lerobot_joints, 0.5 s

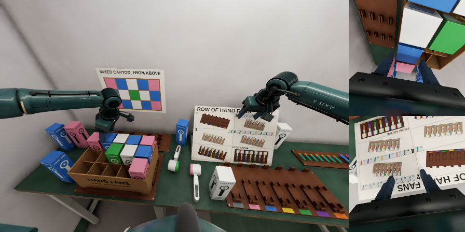R joints 93 53 -88 89 -103 75 -142, 591 -300 252, 41 0 -91, 0 100 0, 64. L joints 107 50 -119 98 82 -90 -44, 479 357 187, 0 40 -92, -100 0 0, 64. Torso joints 420. Base. Head 5 36. Camera 116 8 578, 81 7 -59, 9 -100 0
{"right_j1.pos": 92.5, "right_j2.pos": 52.6, "right_j3.pos": -87.8, "right_j4.pos": 89.2, "right_j5.pos": -103.0, "right_j6.pos": 74.9, "right_j7.pos": -142.2, "right_grip.pos": 58, "left_j1.pos": 107.0, "left_j2.pos": 50.5, "left_j3.pos": -118.9, "left_j4.pos": 97.8, "left_j5.pos": 81.8, "left_j6.pos": -89.7, "left_j7.pos": -44.2, "left_grip.pos": 59, "t1.pos": 420.1, "forward.pos": 0.0, "left.pos": 0.0, "turn_left.pos": 0.0, "pan.pos": 5.0, "tilt.pos": 36.1}

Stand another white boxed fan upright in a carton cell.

{"right_j1.pos": 92.6, "right_j2.pos": 52.6, "right_j3.pos": -87.7, "right_j4.pos": 89.1, "right_j5.pos": -102.9, "right_j6.pos": 74.9, "right_j7.pos": -142.2, "right_grip.pos": 58, "left_j1.pos": 106.8, "left_j2.pos": 55.1, "left_j3.pos": -113.4, "left_j4.pos": 79.0, "left_j5.pos": 91.1, "left_j6.pos": -86.5, "left_j7.pos": -67.4, "left_grip.pos": 59, "t1.pos": 419.8, "forward.pos": 0.0, "left.pos": 0.1, "turn_left.pos": 0.0, "pan.pos": 5.0, "tilt.pos": 36.1}
